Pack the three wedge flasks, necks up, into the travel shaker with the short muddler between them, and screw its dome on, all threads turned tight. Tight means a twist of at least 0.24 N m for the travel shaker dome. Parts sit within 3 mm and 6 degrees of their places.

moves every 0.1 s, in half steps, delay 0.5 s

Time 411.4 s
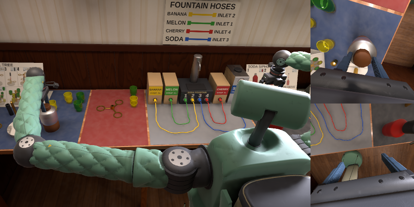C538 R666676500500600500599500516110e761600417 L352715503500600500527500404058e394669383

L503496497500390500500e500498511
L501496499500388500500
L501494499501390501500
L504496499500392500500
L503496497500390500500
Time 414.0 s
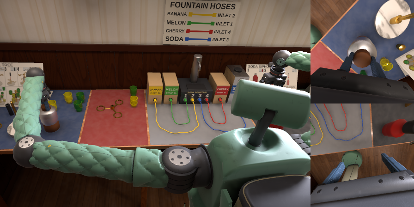C538 R666675500500600500599500516110e761600417 L352716503500600500432500574048e394669384

Re492494509 L503504497501610501500e500498508
L501504499500612500500
L503504497500612500500
L503504497501608501500
L503504497500608500500
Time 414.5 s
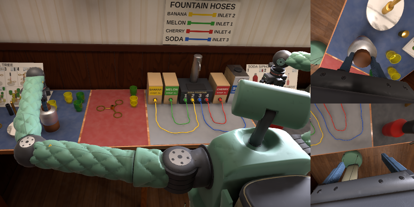C538 R666676500500600500599500516110e760600417 L352716503500600500478500597048e394669384

L503504497500610500500
Re492494509 L503504497500610500500e502498510
L503504497500610500500
L503504497500610500500
L503504497500612500500
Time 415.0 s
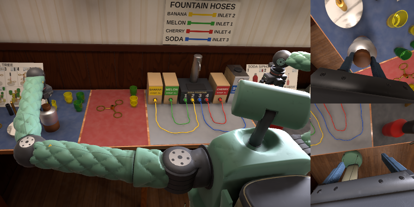C538 R666676500500600500599500516110e760600417 L352716503500600500572500569048e394669384

L503504497500612500500
L503504497500612500500
L503504497500610500500e500498511
L501504499500610500500
L501504499500612500500
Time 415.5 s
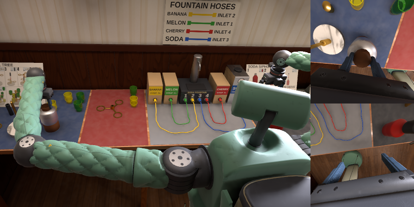C538 R666675500500600500599500516110e760599417 L352716503500600500597500474048e394669384

L503504497501610501500
L501504499501610501500
L501504499500608500500
L501504499500596500500e500498508
L501504499501578501500
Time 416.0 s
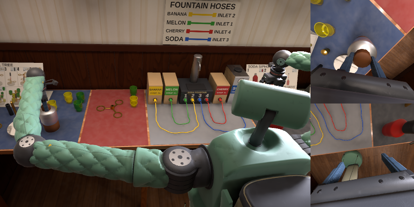C538 R666676499500600500599500516110e760599417 L352716503500600500527500404048e394669384

L501500499501548501500
L501496499
L501496499500504500500
hold
L503496497
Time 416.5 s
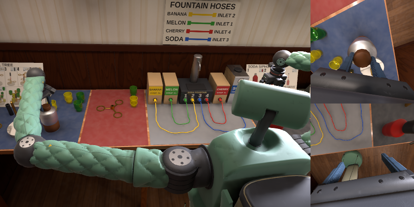C538 R666676499500600500599500516110e760599417 L352716503500600500437500423048e394668384

hold
L503496497500500500510
hold
hold
hold
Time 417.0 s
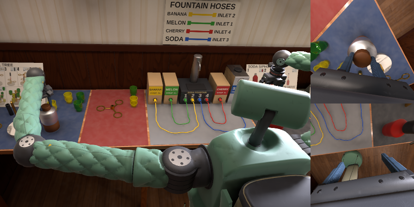C538 R666675500500600500599500516110e760599417 L352716503500600500426500432048e394668383

hold
hold
L503494500501494501500
L503494500501468501500
L503496497500438500500
L503496497500412500500
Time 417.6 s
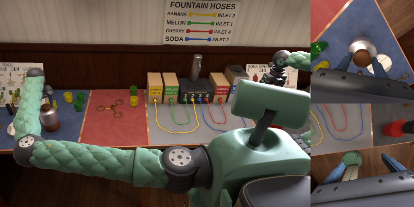C538 R666675500500600500599500516110e760599417 L352716503500600500426500432058e394668383

L501496499500398500500
L501496499500392500500e500498514
Re493498513 L501496499500390500500
L503494497500390500500
L503496497500390500500
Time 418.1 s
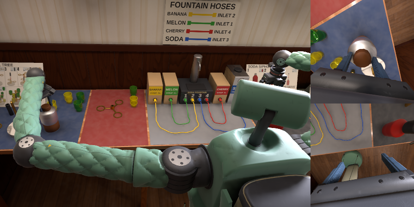C538 R666675500500600500599500516110e760599417 L352716503500600500461500408058e394669383

L501496499501392501500
L501496499501390501500e500498511
L503496497500390500500
L504494499500392500500
L504496499500392500500
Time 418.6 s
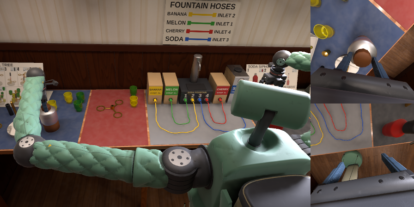C538 R666675500500600500599500516110e761600417 L352716503500600500559500419058e394669384

L503496500501388501500
L501496499501392501500e500498511
L503496497500390500500
L503494497500390500500
L503496497500390500500
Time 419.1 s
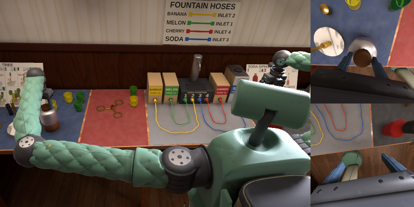C538 R666676500500600500599500516110e761600417 L352716503500600500600500509058e394669384

L501496499500392500500
L501496499500392500500
Re490492510 L504496499501390501500e502496513
L504498499501394501500
L503498497500402500500
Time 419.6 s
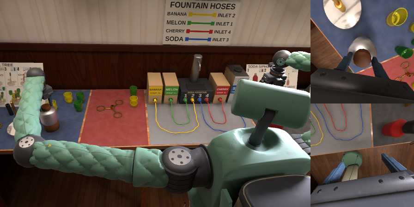C538 R666676500500600500599500516110e761600417 L352716503500600500543500590058e394669383

L503500497500422500500
L501498499500454500500
hold
hold
hold
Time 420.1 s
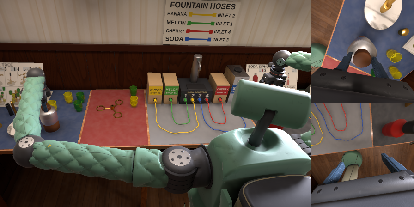C538 R666675500500600500599500516110e760600417 L352717503500600500449500586058e394669383

L504496499500500500460
L504496499500500500460
L504496499500500500460
L503496497500500500490
L503506497500500500490
L503516497500506500490
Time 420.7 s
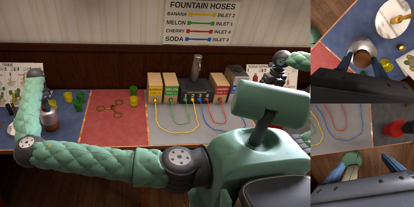C538 R666675500500600500599500516110e760600417 L352717503500600500432500574058e394669383

L501518499500532500500
L501518499500560500500
L501518499500584500500
L501518499500600500500
L501518499500604500500e499498507
L501518499500606500500
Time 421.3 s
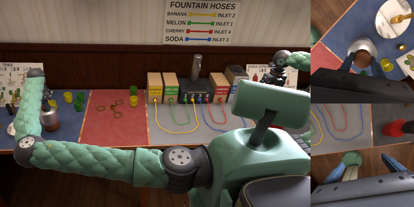C538 R667675499500600500599500516110e760599417 L352717503500600500436500577048e394669384

L501518499500606500500
L501518499500606500500
L501518499500606500500
L503518497500604500500
L503518497500604500500
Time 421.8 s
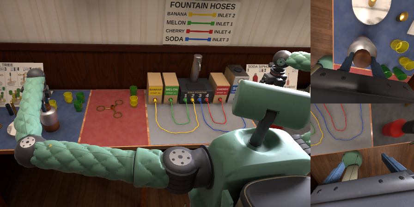C538 R667676499500600500599500516110e760600417 L352717503500600500514500599048e394669384

L501518499500604500500
L501518499500604500500e500500508
L501518499500606500500e500500508
L501518499500606500500e500502508
L501518499500608500500e502504507
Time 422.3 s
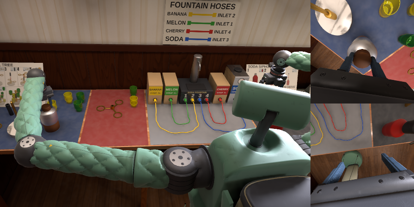C538 R667676500500600500599500516110e760599417 L352717503500600500590500543048e394670384

L501518499500608500500e500502508
L503518497500606500500
L503518497500604500500
L501518499500604500500
L503518500500592500500
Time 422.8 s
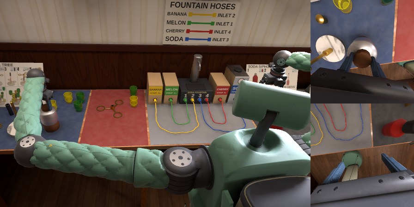C538 R667676500500600500599500516110e760600417 L352717503500600500586500449048e394669384

L504518499501578501500
L503518497501564501500
L501518499500550500500
L503518497500540500500
L503518497500534500500
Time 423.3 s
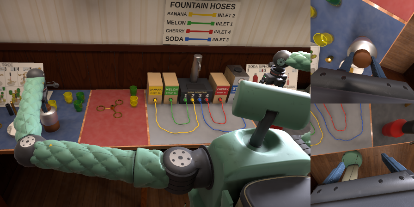C538 R667676500500600500599500516110e760600417 L352717503500600500507500400048e394669384

L503518497499526499500
L501518499499520499500
L500518497499514499500
hold
hold
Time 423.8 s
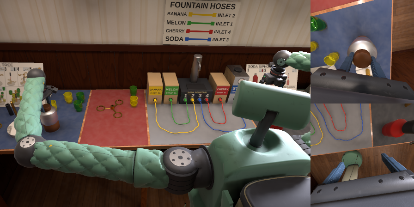C538 R667676500500600500599500516110e760600417 L352717503499600501460500408048e394670384

L503506497500504500532
L503498497
L503496497
L503488497
L506474497e500490514
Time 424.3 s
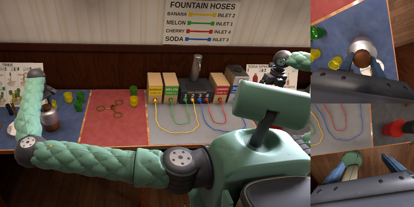C538 R667676500500600500599500516110e760600417 L352717503500600501451500413048e394670384

L506460497500500500500
L506442497500492500500
L506428497500480500500
L518414490500464500500
L535414478500450500500
